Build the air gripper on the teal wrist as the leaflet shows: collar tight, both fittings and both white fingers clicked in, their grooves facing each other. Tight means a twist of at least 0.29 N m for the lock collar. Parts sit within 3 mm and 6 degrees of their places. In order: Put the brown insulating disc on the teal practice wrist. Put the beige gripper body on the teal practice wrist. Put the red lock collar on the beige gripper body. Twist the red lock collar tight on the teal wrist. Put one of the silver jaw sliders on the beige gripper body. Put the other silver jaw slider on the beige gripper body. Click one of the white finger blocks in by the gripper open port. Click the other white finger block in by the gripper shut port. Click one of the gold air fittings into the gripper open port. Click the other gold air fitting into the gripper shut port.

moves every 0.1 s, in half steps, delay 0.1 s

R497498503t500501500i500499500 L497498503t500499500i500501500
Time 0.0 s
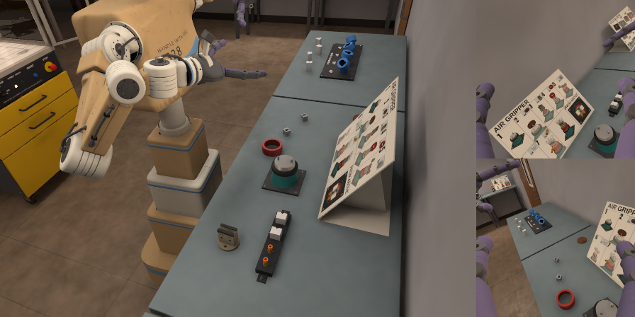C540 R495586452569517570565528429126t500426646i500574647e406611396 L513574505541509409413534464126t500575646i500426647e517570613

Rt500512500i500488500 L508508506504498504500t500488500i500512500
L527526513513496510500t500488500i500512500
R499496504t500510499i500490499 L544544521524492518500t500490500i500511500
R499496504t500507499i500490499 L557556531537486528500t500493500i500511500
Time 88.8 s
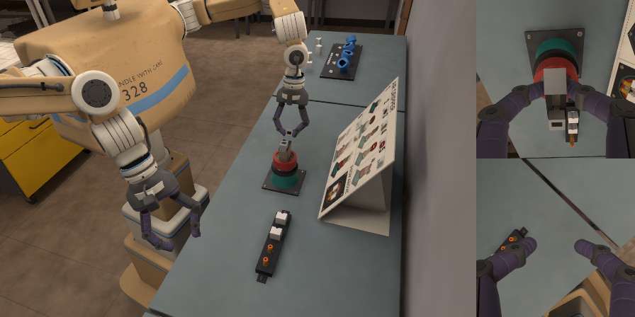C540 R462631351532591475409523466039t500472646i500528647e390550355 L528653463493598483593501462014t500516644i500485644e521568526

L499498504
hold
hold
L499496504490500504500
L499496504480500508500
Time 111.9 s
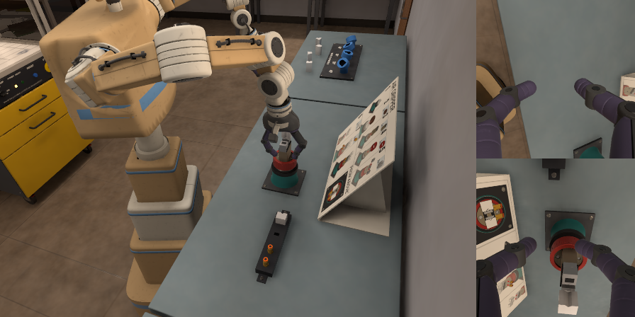C540 R520648428511599509408507537040t500472646i500528646e469558397 L519649557540591496584461462040t500528646i500472647e472567606

R483556421507500501500e480552443
R485566425510500504500e483566449
R486574438511498506500
R489580455510498504500
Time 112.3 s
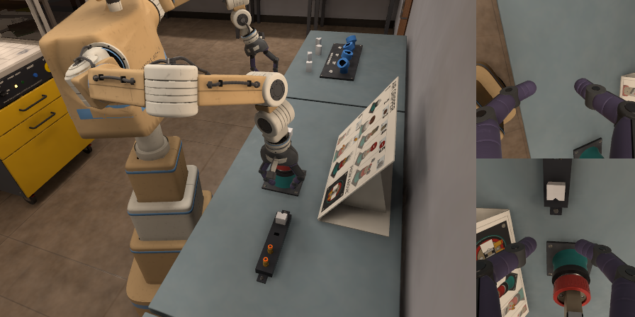C540 R517661412509599514407503537040t500472646i500528646e464568384 L519649557540591496584461462040t500528646i500472647e473567606

R494574475507500501500
R494562489504500501500
R496534499
R497510503
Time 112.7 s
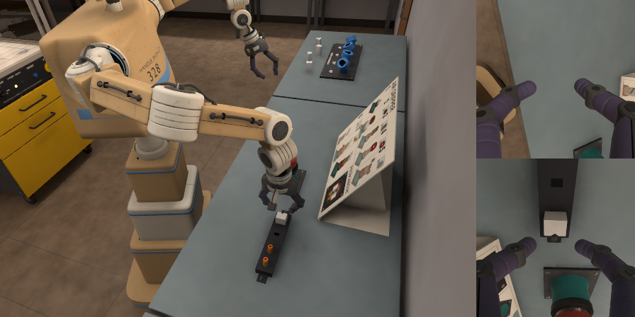C540 R516676407506598519407499537040t500472646i500528646e464580382 L519649557540591496584461462040t500528646i500472647e473567606

R497496503500500497500
hold
R499496501
hold
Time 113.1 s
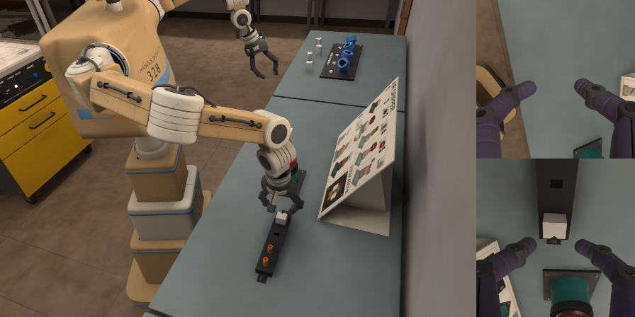C540 R516676407507598519407500536040t500472646i500528646e464580381 L519649557540591496584461462040t500528646i500472647e473567606

R499500501
R499514501
R500532503
R499540504
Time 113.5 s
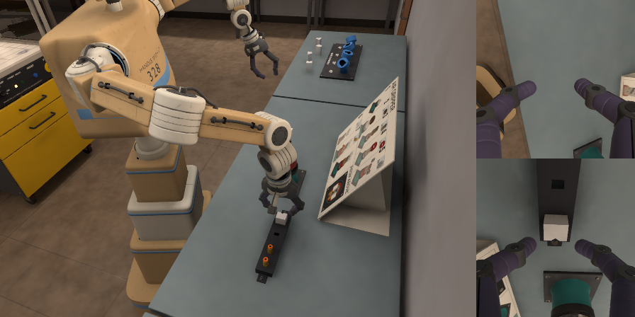C540 R517680407507598519407500537040t500472646i500528646e465582382 L519649557540591496584461462040t500528646i500472647e473567606

R499536504
R499520501
hold
hold
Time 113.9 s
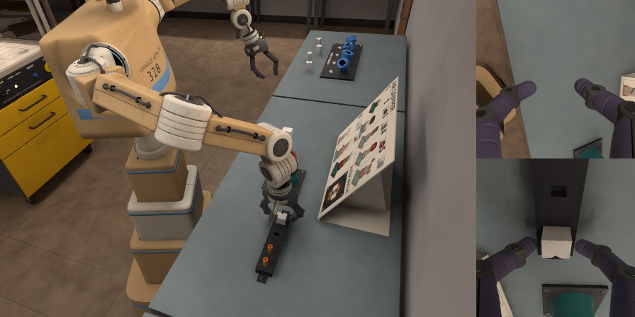C540 R517685407507598520407500536040t500472646i500528646e466585384 L519649557540591496584461462040t500528646i500472647e473567606

hold
hold
hold
R499496504
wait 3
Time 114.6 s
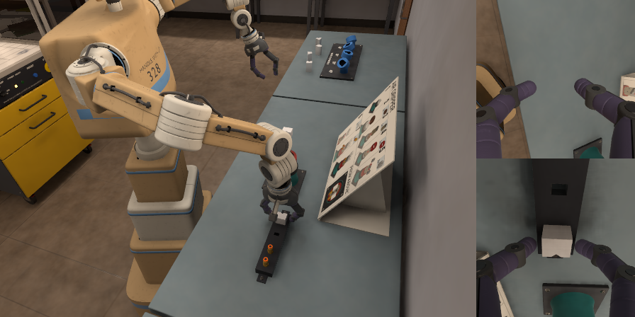C540 R517685408507598519407500537040t500472646i500528646e466585384 L519649557540591496584461462040t500528646i500472647e473567606

R496496499501502499500t500512500i500488500
R494496497
Rt500505500i500495500
Rt500510496i500485494
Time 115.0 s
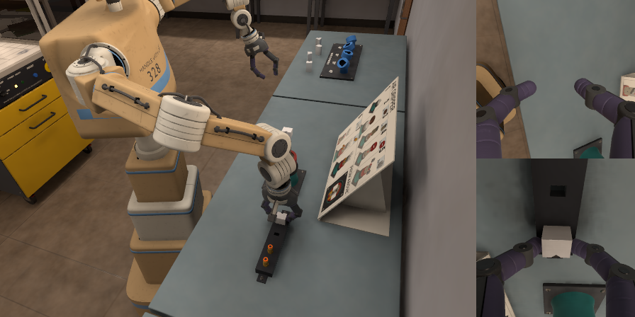C540 R517685407508598520407500537025t500480647i500521647e465585383 L519649557540591496584461462040t500528646i500472647e473567606

Rt500523489i500467483
Rt500532482i500456472
Ri500456472
R496494501t500533481i500453469
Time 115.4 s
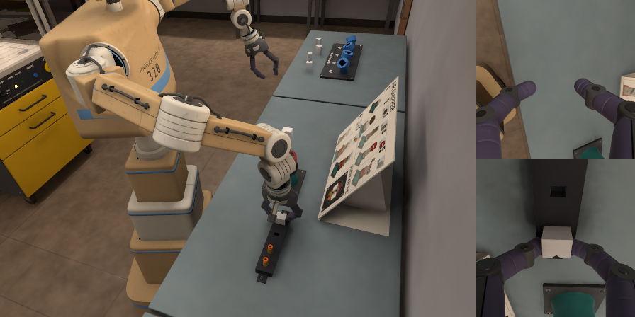C540 R517685407508598520407500537021t500482645i500520646e465585383 L519649557540591496584461462040t500528646i500472647e473567606

R496478501t500533481i500452468
R496460501
R496442504
R499428510
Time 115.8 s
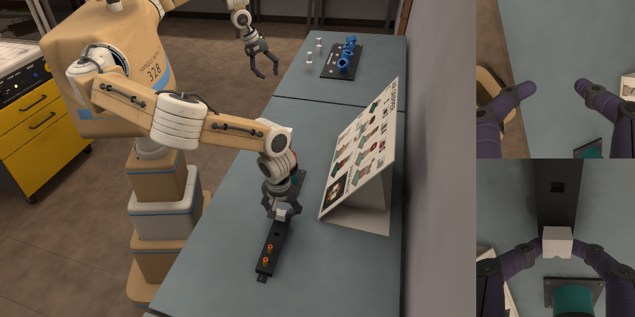C540 R517680407508598520407500537021t500482645i500520646e464583382 L519649557540591496584461462040t500528646i500472647e473567606

R503412523
R503402537
R504398552
R506406565
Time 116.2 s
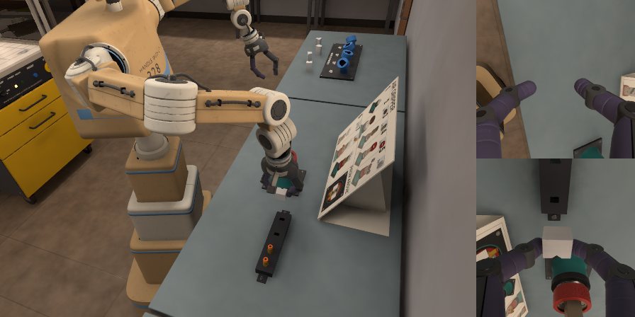C540 R517662413509598520407501538021t500482645i500520646e463574381 L519649557540591496584461462040t500528646i500472647e473567606

R508414576
R507422583e527452555
R508430591e528456562
R510438595
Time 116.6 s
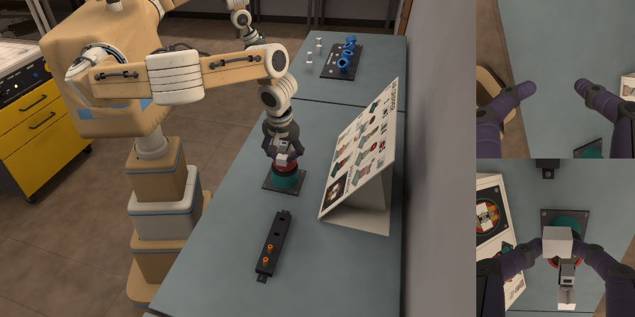C540 R520643431508598520407500537021t500482645i500520646e467562391 L519649557540591496584461462040t500528646i500472647e473567606

R508456593
R506476582
R504502555
R501522527
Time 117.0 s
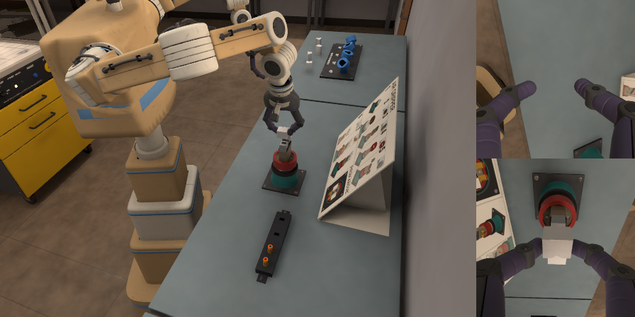C540 R522638447508598520407500537021t500482645i500520646e471559400 L519649557540591496584461462040t500528646i500472647e473567606

R497522506
hold
hold
hold
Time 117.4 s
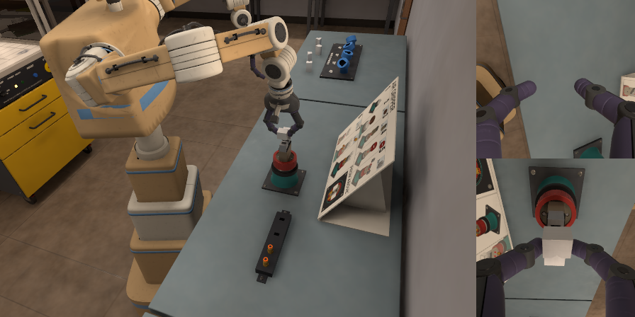C540 R522641448508598520407500537021t500482645i500520646e473561402 L519649557540591496584461462040t500528646i500472647e473567606

R497498500
hold
R499500499
R497500497
hold
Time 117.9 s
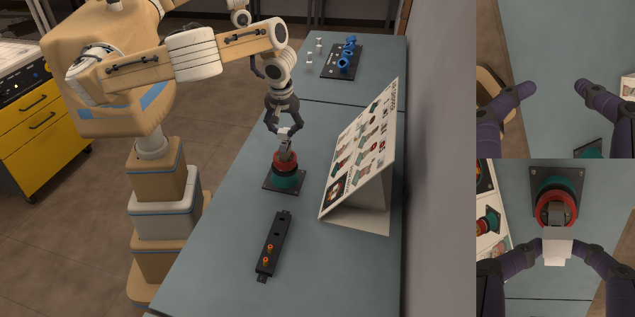C540 R522642448508598520407500537021t500482645i500520646e473561402 L519649557540591496584461462040t500528646i500472647e472567606

hold
hold
R499504501497498503500
R500510506496498504500
R500514506496500504500
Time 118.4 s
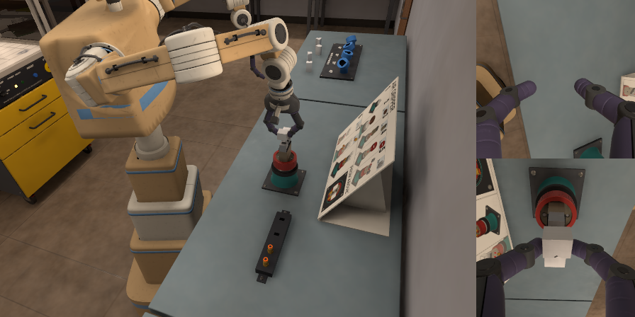C540 R522643448506598519407499537021t500482645i500520646e474562405 L519649557540591496584461462040t500528646i500472647e473567606

R497516503
R497518500
R496518499499500499500
R497524500
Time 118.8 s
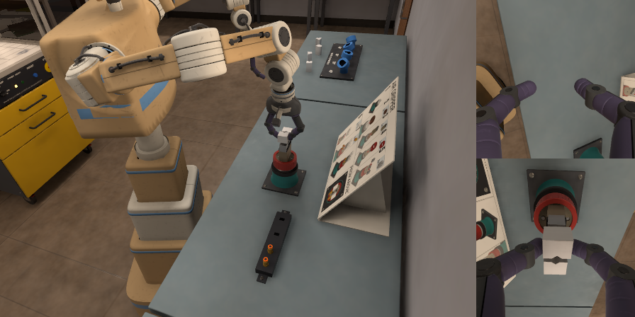C540 R522645449505598518407499537020t500483645i500520646e475563406 L519649557540591496584461462040t500528646i500472647e473567606

R499520501
R497516500
R497520500
R497520500
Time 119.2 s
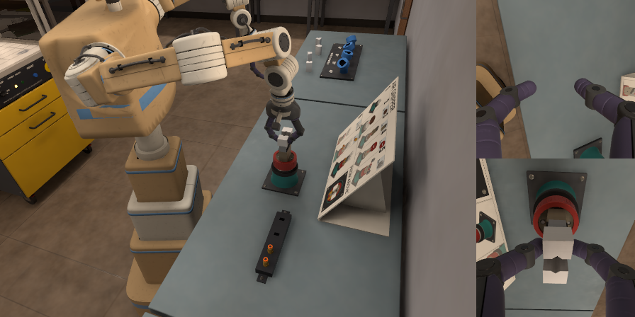C540 R522648449506598517407499537020t500483645i500520645e475565406 L519649557540591496584461462040t500528646i500472647e473567606

hold
R496510501
R496502501
R497494500
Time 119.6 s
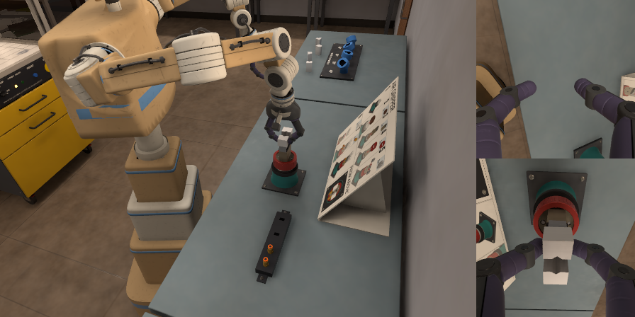C540 R522648449506598517407499537020t500483644i500520645e476565406 L519649557540591496584461462040t500528646i500472647e473567606

R497488500
R496488501
R494488500
hold
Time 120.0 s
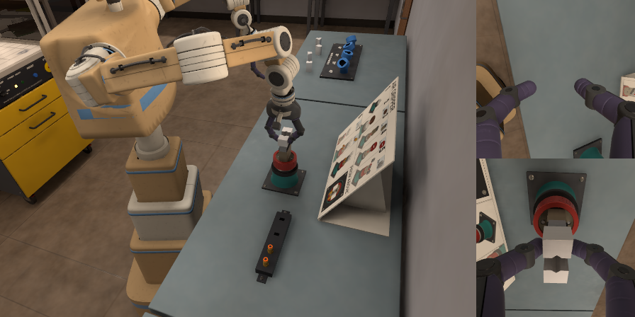C540 R522648449505598517407499537021t500482645i500520646e475564406 L519649557540591496584461462040t500528646i500472647e472567606

hold
R496492501t500526487i500461479
R496494501t500509496i500485495
R497496500t500499500i500501500
R497494500t500497500i500503500
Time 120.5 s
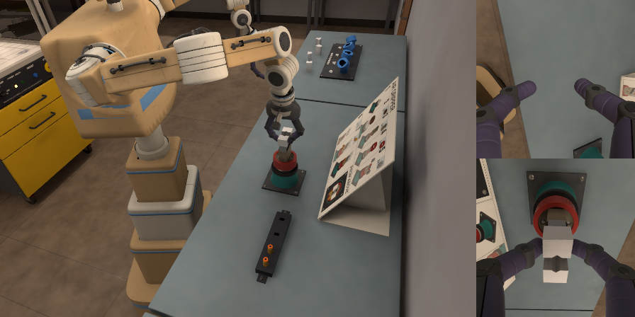C540 R522648449506598517407499537022t500481645i500520646e475564406 L519649557541591496584461462040t500528646i500472647e472567606

R497476500t500496500i500504500
R497458500t500493500i500505500
R497466500
hold
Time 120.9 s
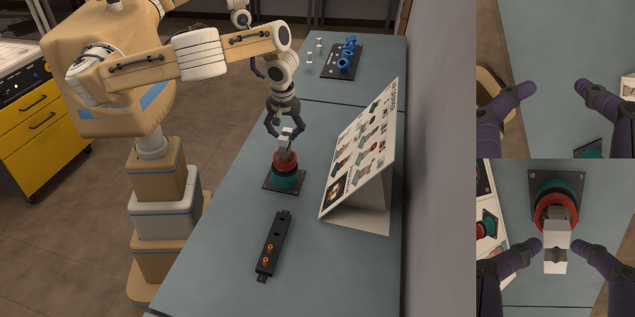C540 R523643449506598517407499537032t500476645i500525646e475562406 L519649557540591496584461462040t500528646i500472647e472567606

Rt500499501i500501500
hold
R494498494t500504500i500495500
R487492470501506493500t500505500
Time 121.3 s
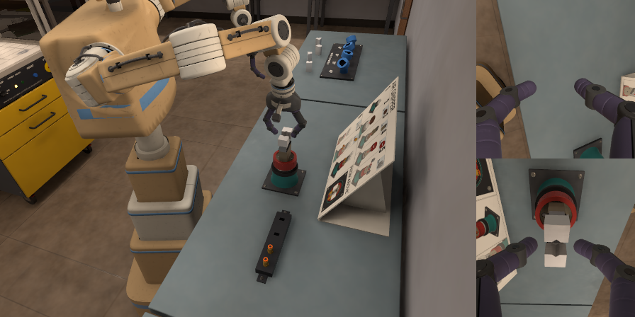C540 R522642449506598517407499537036t500474646i500526647e474561406 L519649557540591496584461462040t500528646i500472647e473567606

R482486442500514486500t500505500i500495500
R473488414499522476500t500503499i500495499
R468494400497528472500t500512496i500481494
R465500394496532473500t500505499i500493498
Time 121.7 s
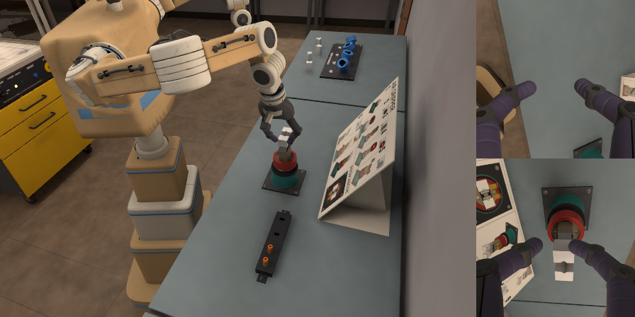C540 R518640433523596514414513550018t500481645i500517645e464562386 L519649557540591496584461462040t500528646i500472647e472567606

R466508395494536480500t500510497i500486495e438514426
R468514397494538486500t500494502i500509503
R470518400497538489500
R470524400503538492500
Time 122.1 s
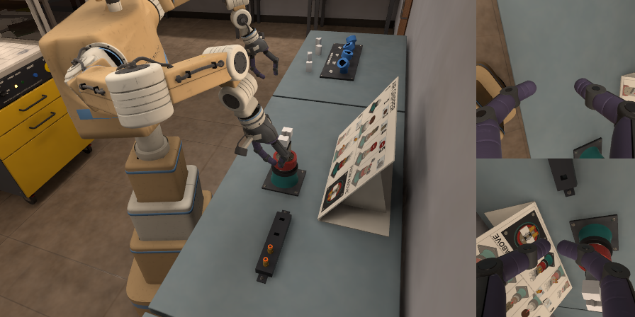C540 R513643413536593504430524568012t500484644i500513644e453564374 L519649557540591496584461462040t500528646i500472647e472567606

R469532401507536493500
R469540398516532490500
R470544402523528483500
R470554408533524476500
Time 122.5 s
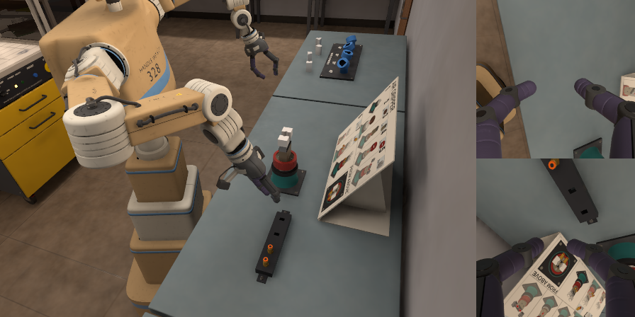C540 R507652389545589504453520586023t500479646i500520646e430578359 L519649557540591496584461462040t500528646i500472647e473567606

R473564417537518469500
R476576425541514462500
R480584438540510460500
R486580458528506469500
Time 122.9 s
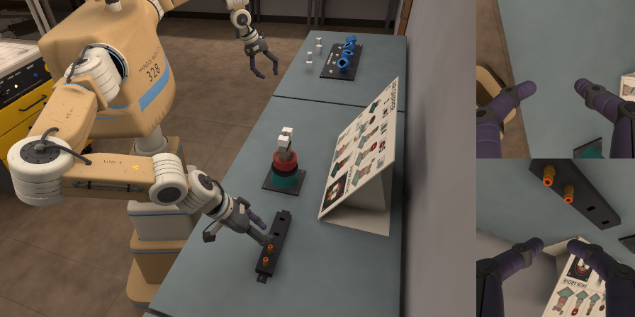C540 R503665375562576519466505594024t500479646i500520646e411586356 L519649557540591496584461462040t500528646i500472647e472567606

R492566483516504479500
R496540499
R497512506503500494500
hold
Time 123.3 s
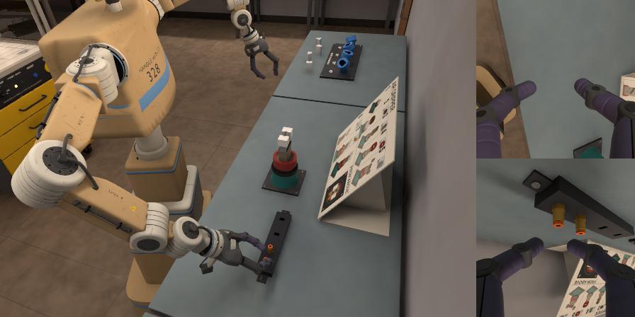C540 R502677371571566524468500595024t500479646i500520646e413589356 L519649557540591496584461462040t500528646i500472647e473567606

hold
hold
hold
R500496503
R500494506
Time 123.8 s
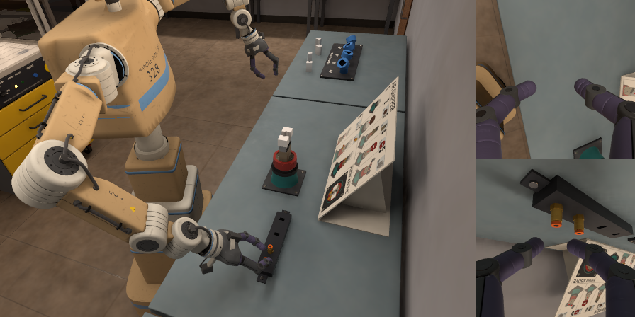C540 R502677372572565525468499595024t500479646i500520646e413589356 L519649557540591496584461462040t500528646i500472647e473567606

R500494506
hold
hold
R497512500e528496503
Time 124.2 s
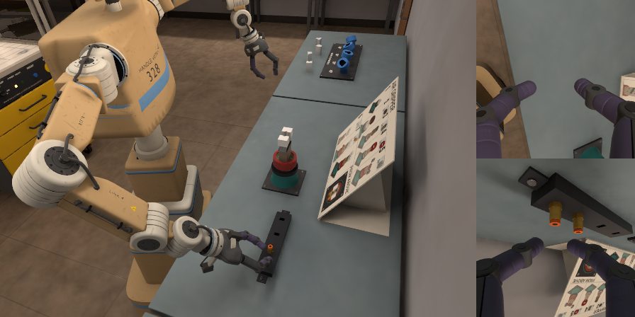C540 R502677372572565525468499595024t500479646i500520646e413589356 L519649557540591496584461462040t500528646i500472647e473567606

R496528499e540502506
R497534500e538512507
R497532503e525518506
R497516503e516514504
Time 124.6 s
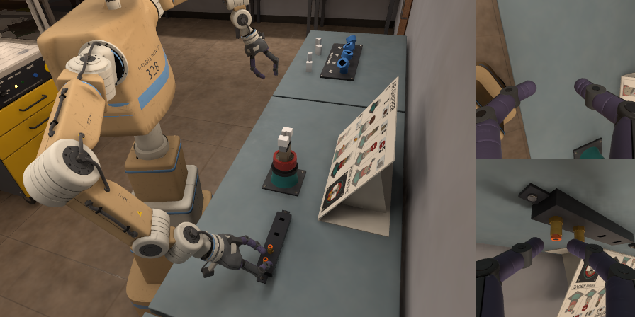C540 R502683372572565525468499595024t500479646i500520646e420591357 L519649557540591496584461462040t500528646i500472647e473566606

Re504506501
hold
hold
hold
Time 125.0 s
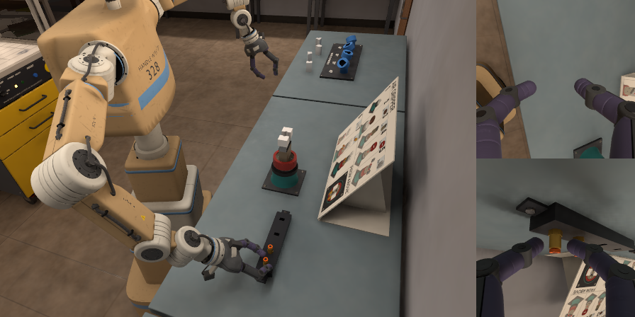C540 R502684372572565525468499595024t500479646i500520646e420591357 L519649557540591496584461462040t500528646i500472647e473566606

R499498501
Rt500504500i500496500
hold
Rt500504500i500496500
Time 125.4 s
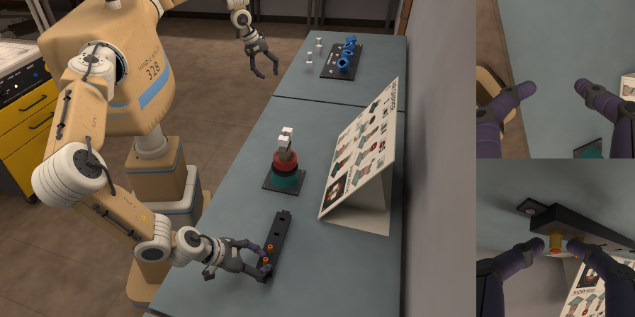C540 R502685372572565525468499595018t500482646i500517646e420591357 L519649557540591496584461462040t500528646i500472647e473566606

Rt500504500i500496500
Rt500504500i500496500
Rt500504500i500496500
Rt500504500i500496500
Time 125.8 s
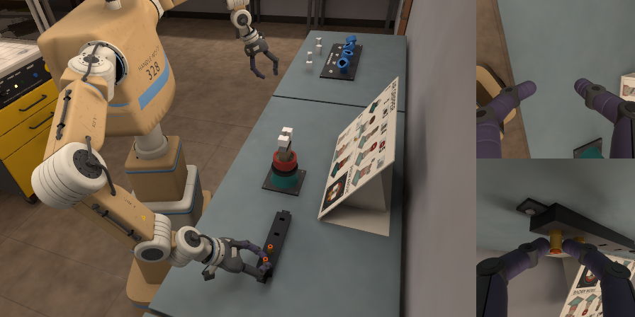C540 R502685372572565525468499595011t500486646i500514646e420591357 L519649557540591496584461462040t500528646i500472647e473566606

Rt500501499i500497498
Rt500504498i500492496
Rt500505498i500490496
R499488501t500506498i500492497
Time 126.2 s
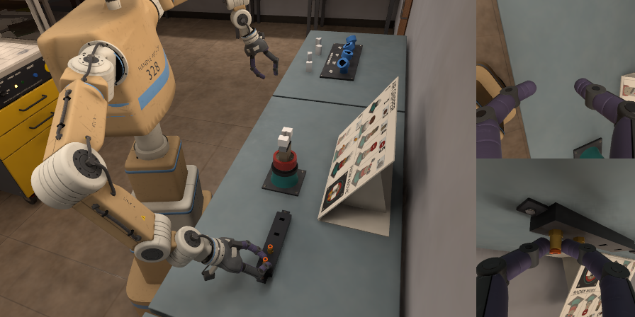C540 R502685372572565525468499595009t500487646i500512646e420591357 L519649557540591496584461462040t500528646i500472647e473566606

R497474503
R499458510490498501500
R500448525477492503500
R501444547463484508500
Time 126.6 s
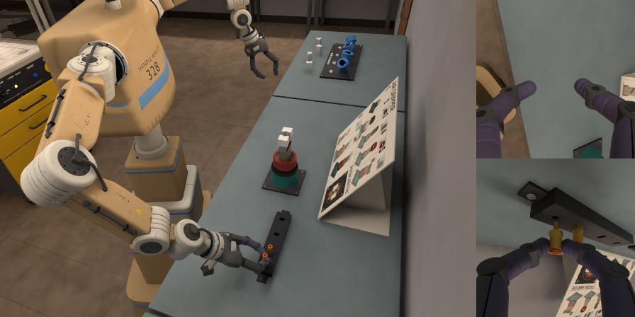C540 R502679373571567522467503594008t500487646i500512646e417589357 L519649557540591496584461462040t500528646i500472647e473566606

R501448569452478517500
R501454583445470521500
R503462585445464524500
R504470581448460524500
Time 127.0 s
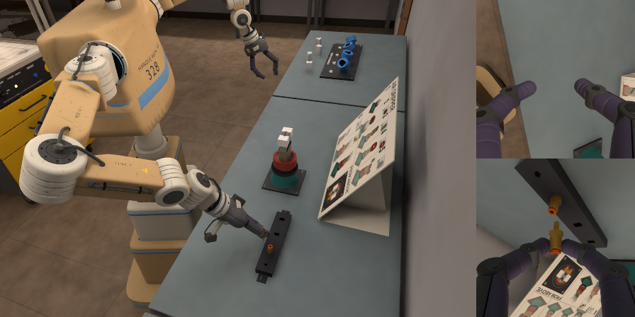C540 R502670387560580509449529581008t500487646i500512646e416586356 L519649557540591496584461462040t500528646i500472647e473566606

R504472581452456525500
R504474581456450524500
R504478581462446521500
R503480582466442517500
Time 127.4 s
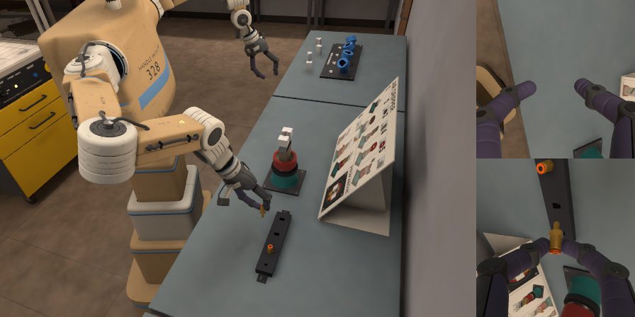C540 R503665402545589499422541548008t500487646i500512646e438582362 L519649557540591496584461462040t500528646i500472647e473566606

R501482583472438511500
R501486581476438504500
R500486582476436499500e561484552
R501486583477436491500e554486551
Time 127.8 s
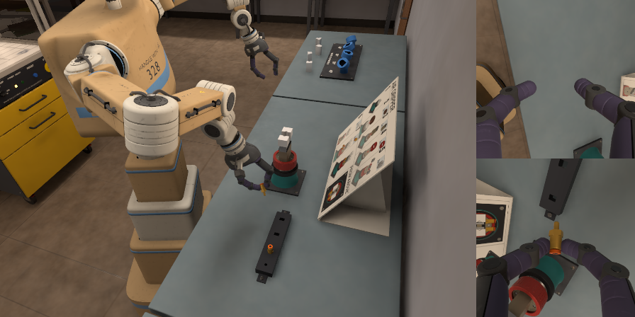C540 R504662421541591499409541494008t500487646i500512646e458577376 L519649557540591496584461462040t500528646i500472647e473566606

R501488581479438484500e548494548
R500492582476440479500e548502557
R501492583473444473500e552504572
R503494585470448470500e563504598
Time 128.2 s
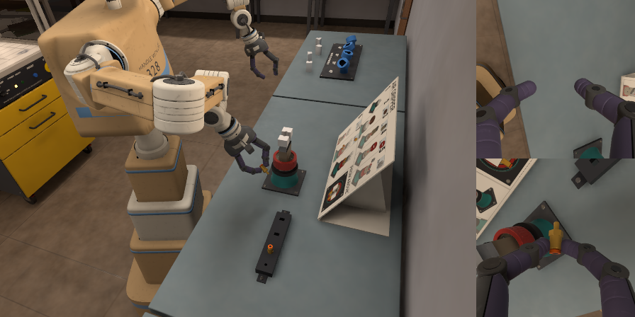C540 R505660438553585504428547449008t500487646i500512646e469576388 L519649557540591496584461462040t500528646i500472647e473566606

R503496591466450469500e570486644
R507502592465456470500e563474685
R515502589465464473500e539470701
R521508564470476482500e514488641
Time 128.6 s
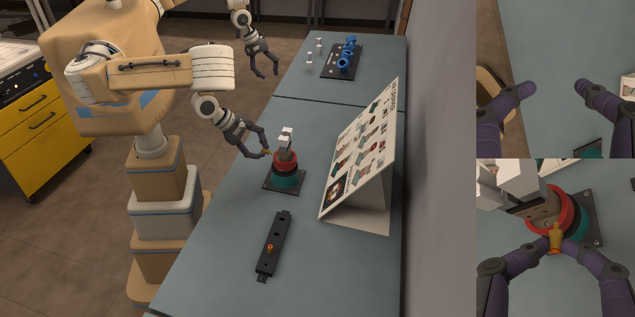C540 R507660454567574504456544422008t500487646i500512646e479573412 L519649557540591496584461462040t500528646i500472647e473566606

R528508528482486490500e504502552
R524506501493494496500
R511502492
hold
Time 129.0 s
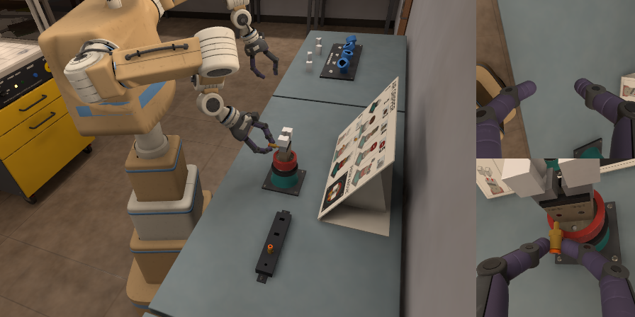C540 R513662460571570502466537414008t500487646i500512646e481572429 L519649557540591496584461462040t500528646i500472647e473566606

hold
hold
hold
hold
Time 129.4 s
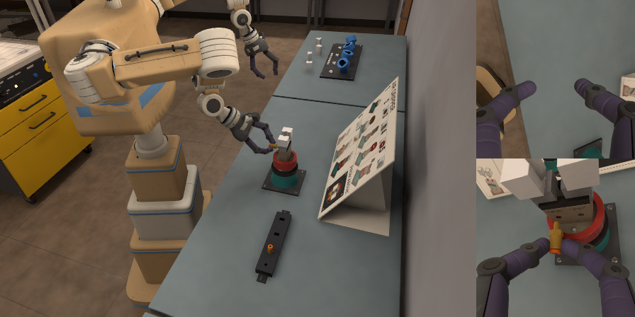C540 R513662460571570502466537414008t500487646i500512646e481572428 L519649557540591496584461462040t500528646i500472647e473566606

R493500496
hold
R493498496
hold
hold
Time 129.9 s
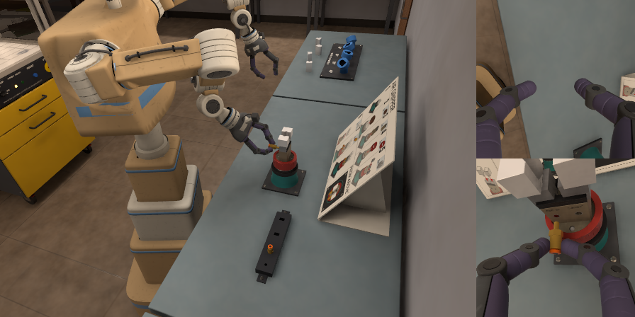C540 R513663460571570502466537414008t500487646i500512646e481572428 L519649557540591496584461462040t500528646i500472647e473566606

hold
R500498500499502499500
R506500500499502496500
R510500496
R511498494
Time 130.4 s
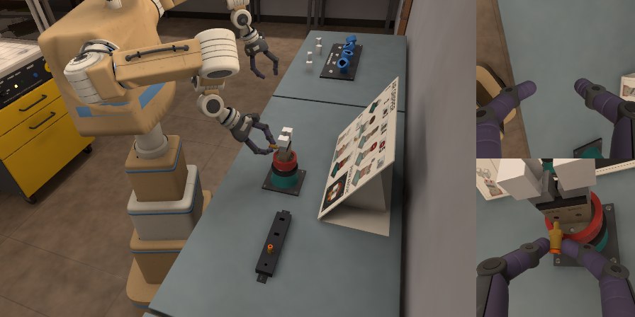C540 R514663459572569501466537414008t500487646i500512646e481573429 L519649557540591496584461462040t500528646i500472647e473566606

R513496493
R510496493e501506473
R504496496t500507497i500493498e499506476
hold
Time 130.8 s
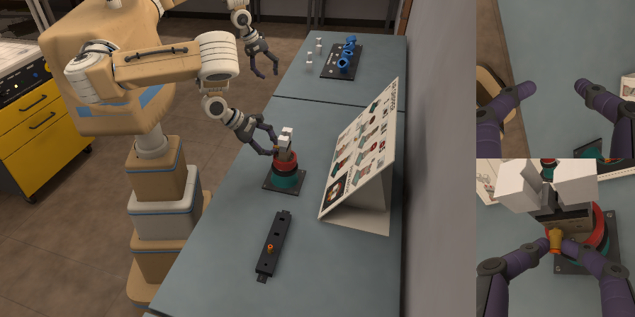C540 R517663458573569501466537414008t500487646i500512646e481573425 L519649557540591496584461462040t500528646i500472647e473566606

hold
hold
Rt500504498i500494498
R497498497t500501499i500498499
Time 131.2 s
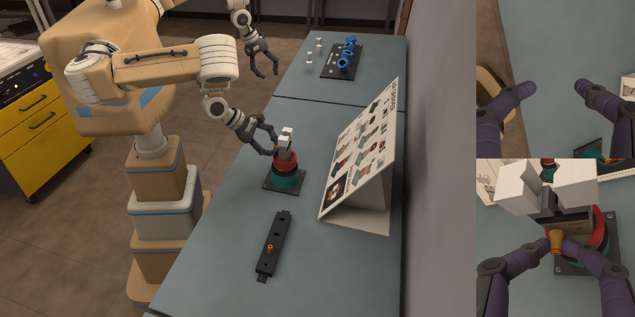C540 R517663458572569501466537414008t500488645i500513646e481574424 L519649557540591496584461462040t500528646i500472647e473566606

Rt500499500i500501500
Rt500497500i500503500
hold
hold
R494498500i500501500
